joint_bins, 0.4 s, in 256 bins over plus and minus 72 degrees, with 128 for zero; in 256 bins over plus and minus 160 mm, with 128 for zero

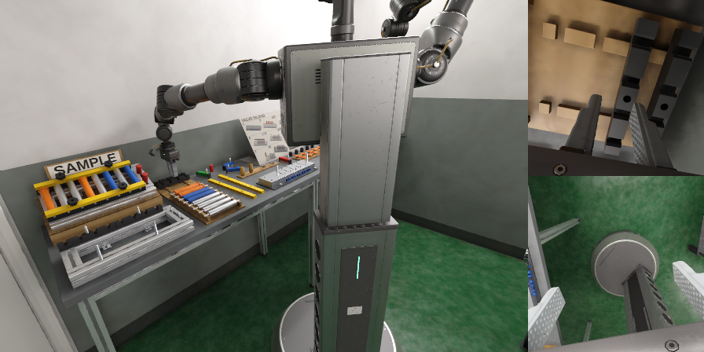R joints 170 34 -146 144 -44 37 -138, 317 -282 423, 0 0 -100, -62 -78 0, 110. L joints 77 61 -102 45 -68 12 27, 464 691 75, 0 0 -100, 76 65 -1, 30. Torso joints 806. Base. Camera -780 267 525, 93 -2 -38, -5 -100 -7

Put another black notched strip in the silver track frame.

128 128 128 128 128 128 128 255 127 124 126 120 129 132 125 69 128 128 128 128
